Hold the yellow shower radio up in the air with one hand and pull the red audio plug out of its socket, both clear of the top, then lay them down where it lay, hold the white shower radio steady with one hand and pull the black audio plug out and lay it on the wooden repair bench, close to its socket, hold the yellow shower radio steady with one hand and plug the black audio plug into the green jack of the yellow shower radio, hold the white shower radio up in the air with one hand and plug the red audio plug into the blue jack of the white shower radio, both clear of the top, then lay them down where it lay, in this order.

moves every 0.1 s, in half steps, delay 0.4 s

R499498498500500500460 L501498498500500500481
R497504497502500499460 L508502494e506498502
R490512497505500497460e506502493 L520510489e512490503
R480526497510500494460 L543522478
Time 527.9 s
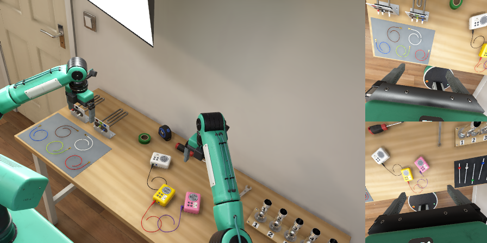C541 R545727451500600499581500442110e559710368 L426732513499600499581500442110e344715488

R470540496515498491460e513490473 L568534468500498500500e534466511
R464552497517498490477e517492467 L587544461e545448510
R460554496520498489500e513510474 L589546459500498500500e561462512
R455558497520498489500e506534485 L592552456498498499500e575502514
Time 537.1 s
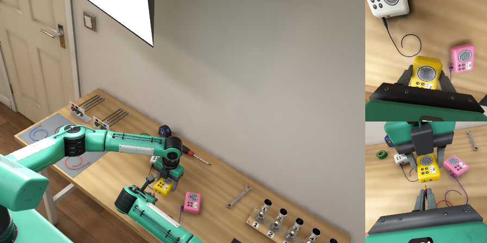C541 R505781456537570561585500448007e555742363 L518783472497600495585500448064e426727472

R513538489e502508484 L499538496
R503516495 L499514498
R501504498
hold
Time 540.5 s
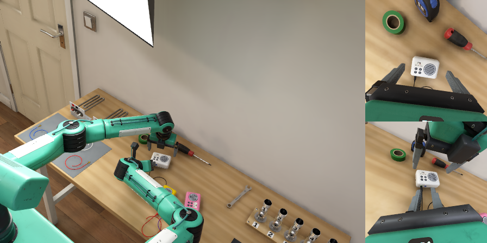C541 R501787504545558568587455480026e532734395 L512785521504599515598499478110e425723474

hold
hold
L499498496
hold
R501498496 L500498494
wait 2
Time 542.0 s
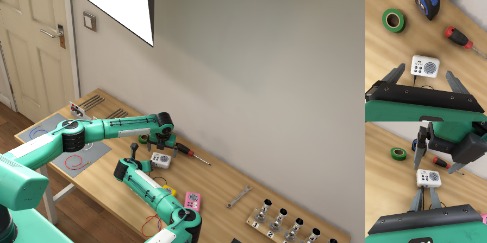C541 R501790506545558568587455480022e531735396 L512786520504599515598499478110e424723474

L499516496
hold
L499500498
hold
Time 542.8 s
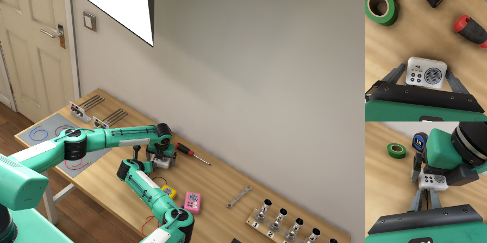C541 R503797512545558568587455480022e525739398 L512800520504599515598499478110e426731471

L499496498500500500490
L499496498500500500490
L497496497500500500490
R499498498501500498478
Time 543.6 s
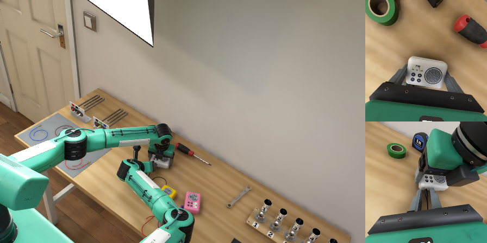C541 R503797512545558568587455480022e525739398 L512800519504599515598500479089e426731471

hold
R499498489
R498498483e507496496
R495498472e515496490
R493498465499500502500e518500488
R494498469
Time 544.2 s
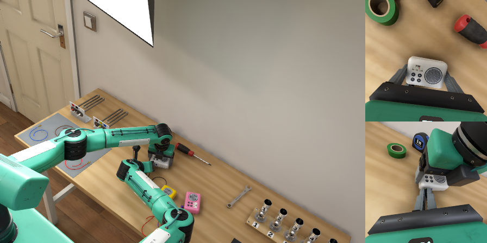C541 R503797511546557568587454480006e525739398 L512800519504599515598500479089e426731472

R496496482501502504500 L499496498
R498500491502508515500
R501502498504512526500
R502502501506514531500
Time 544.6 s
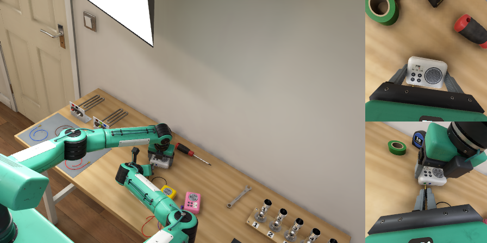C541 R502797507545557568587455481007e528739396 L511800519503599515598500479089e426731472

R500502500508516533500
R500502500505516535500
R502502501505516535500e503516490
R502506501506514531500
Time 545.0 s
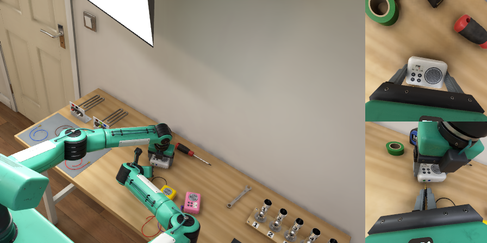C541 R502798505542562567591466474007e530741394 L512800519504599515598500479089e426731472

R500508500504512524500
R498508499502506515500
R498502499502502507500
hold
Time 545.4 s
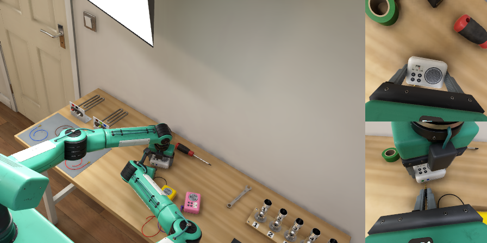C541 R502799506534568565592491462007e531745392 L512800519504599515598500479089e426731472

hold
R499498498500500500515 L499496498500500500521
hold
hold
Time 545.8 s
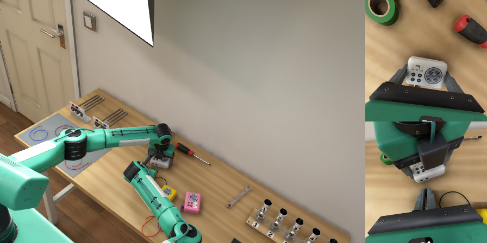C541 R502800506530569565591500458007e531747390 L512800519504599515598500479089e426731471

hold
R499488498 L497490497
R499474496 L497474497
R492458481496500501500e512476503 L497452497e500474506
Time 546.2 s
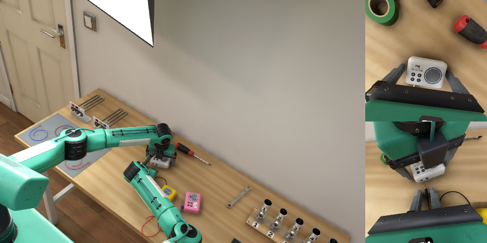C541 R502800506530570565591500458022e531747390 L512800519503599515598500479110e426731471

R482448460489500503500e521470497 L499432496e500462508
R481454456488500505500e517476498 L499430496
R488474474 L497448495
R498490493 L497472497
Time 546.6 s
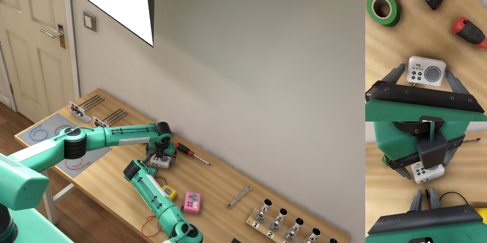C541 R502797505530570565591500458022e532746390 L512797520503599515598500479110e425730472

L498490499
hold
R499498498
L499496496
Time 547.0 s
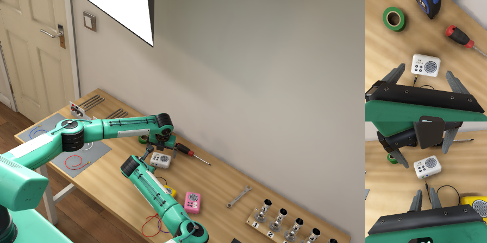C541 R499790499528574561591500458022e536742389 L511785519503599515598500479110e423723475

hold
hold
hold
R504512509498496499500
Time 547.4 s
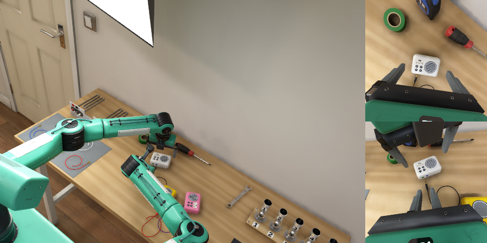C541 R499790499528574561591500458022e536741389 L512785519503599515598500479110e423722475

R509526521498492501500
R513540530498490501500
R515546531498490501500
R509536519
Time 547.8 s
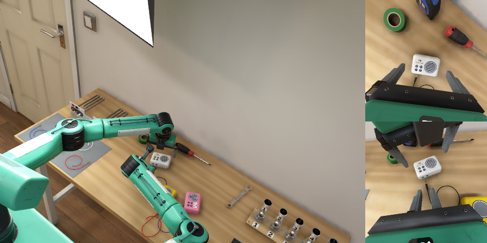C541 R499790499528574561591500459022e536741389 L512785519503599515598500479110e423722475

R503518505
R498504499500498500500
R499500498
hold
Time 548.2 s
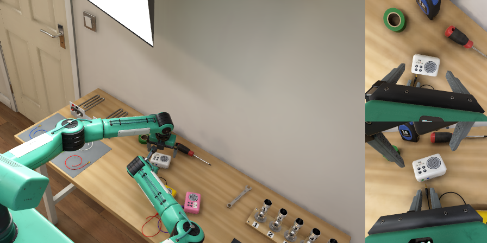C541 R501798505523576561593500464022e533744391 L512785519503599515598500479110e423722475

hold
R501498498500500500478
hold
hold
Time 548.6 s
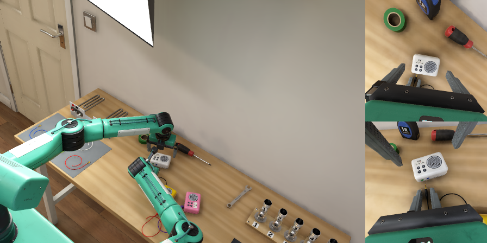C541 R502801506522576561594500466022e532745391 L512785519503599515598500479110e423722475

hold
hold
hold
R496474493e506486502 L500498484498504499481
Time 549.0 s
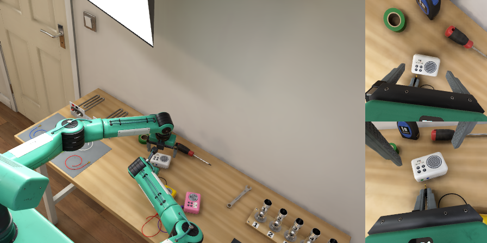C541 R502801506522576561594500466007e532745391 L512785519503599515598500479110e423722475

R494452482e517474498 L503498466498506501500
R496440462502504499500 L508498438493512502500
R497446439502506499500 L515498413491516504500
R500464415502508499500 L518498399488518505500
R502484397504510499500 L517498395488520505500
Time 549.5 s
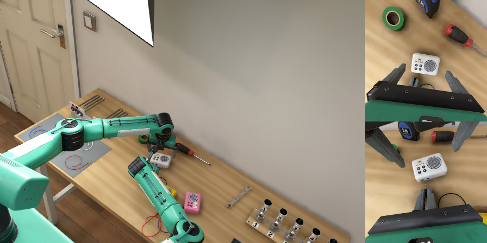C541 R502798505522576561594500466006e533744391 L512785518504599514597500477095e423723475

R503498385505512497500e547512440 L517498395488520505500
R504500383505512497500 L517498395488520505500
R502498383505512497500 L517498397488520505500e521504483
R501500385505514497500 L515500405489518503500
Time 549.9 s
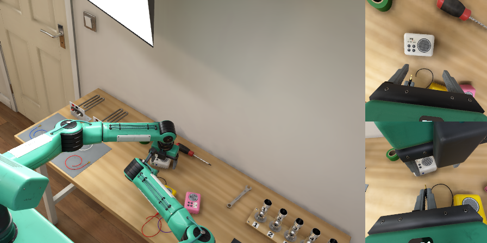C541 R501789491526575561592500461006e540741385 L515785500502600507594501466091e422724475

R502500391503512497500 L511498426491514504500
R501500403503510497500e523510452 L505498452493510502500
R501500432502508499500 L502498478496504501500
R500500463
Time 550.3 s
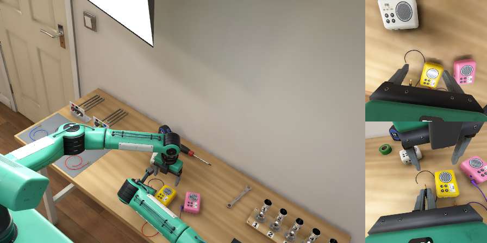C541 R502788467532572562589500454006e550744371 L518785479499600500588501453091e425726473

R498500485
R498500493501502498500
L496498499
R496498499500500500500
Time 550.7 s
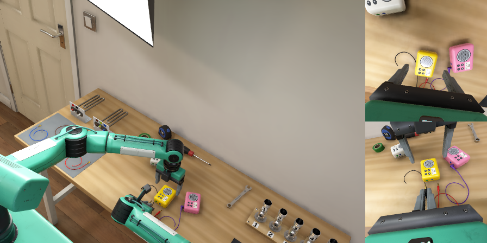C541 R502788451537570562586500449006e555746361 L520785470497600496585500448091e427727471

hold
R498498499
L498498499
hold
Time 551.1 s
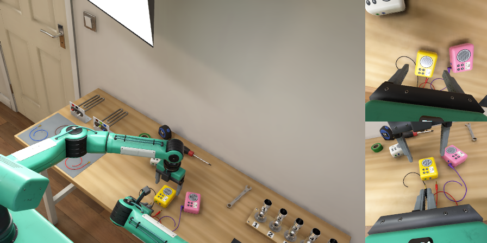C541 R502788449538569561585500447006e555747360 L520785470497600495585500448091e428727471

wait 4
R496500501 L498498501
hold
hold
hold
R501504504 L496514499
R506514510 L496532499
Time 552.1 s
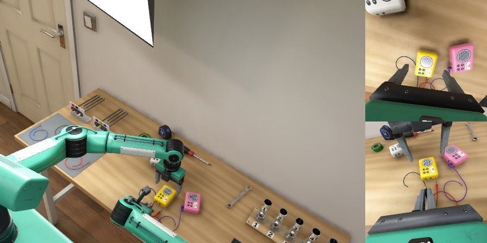C541 R502788449538570561585500448006e555747360 L520785470497600495585500448091e427727471

R511530520 L498556499
R516540527 L498566499
R514534524500500500500 L496560499
R508522517 L498536501
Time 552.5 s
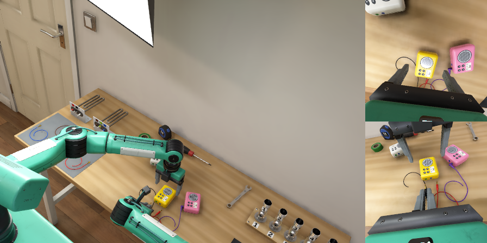C541 R502789450538570561585500448006e555747360 L519787470497600495585500448091e427727471

Re499498504 L498516499
R498502499
hold
hold
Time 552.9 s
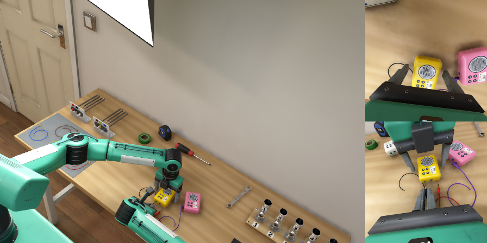C541 R505797455538570561585500447006e553750360 L519799471497600495585500448091e428734469

L498496499500500500460
L496496499500500500460
L496498499500500500460
L498498499500500500460
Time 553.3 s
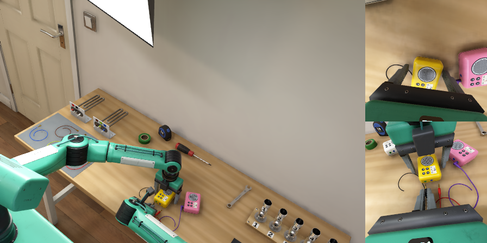C541 R506798455538570561585500448006e553750361 L520801471497600495585500448091e428735469

L498498499500500500490
L498498499500500500490
L498498499500500500490
hold
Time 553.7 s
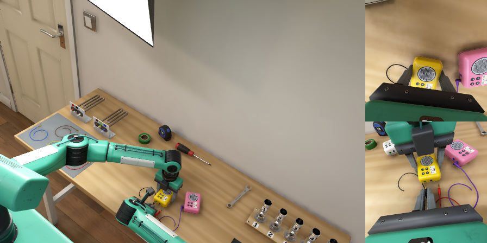C541 R506798455538570561585500448006e553750361 L519800471497600495585500448064e428735469

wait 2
R501498504498500501500
R504496507495498503500
R506496510
R505496512
R508498517500500500500
R511498521
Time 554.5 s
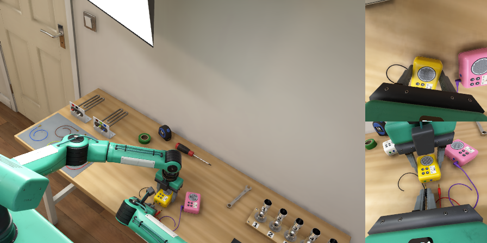C541 R506798456537570561585500448006e553750361 L520800471497600495585500448064e428735469

R513498522
R513498522
R512498518 L496498493500500500500
hold
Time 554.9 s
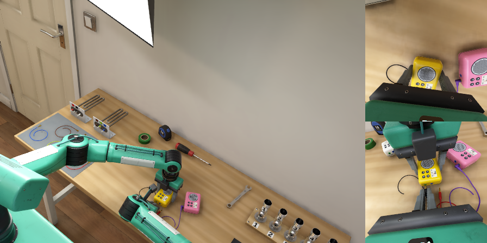C541 R507797458536572560586500448006e553749361 L520800471497600495585500448064e428735469

R503498503
R499498496
R498498493e502496501
R498498493
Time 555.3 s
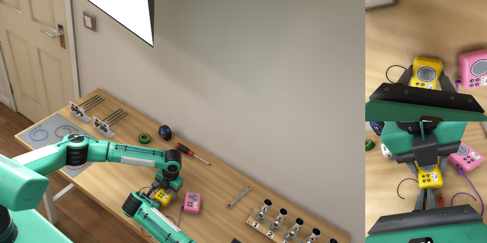C541 R509797461535573559586500449006e553748362 L520800472498600496585500448064e428735469

R497498495
hold
hold
R498498499500500500516 L498498499500500500527
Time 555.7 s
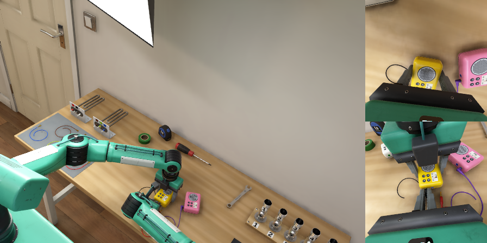C541 R509797460536572559586500448006e553748362 L520800471498600496585500448064e428735469

hold
hold
hold
R497494497 L498496499
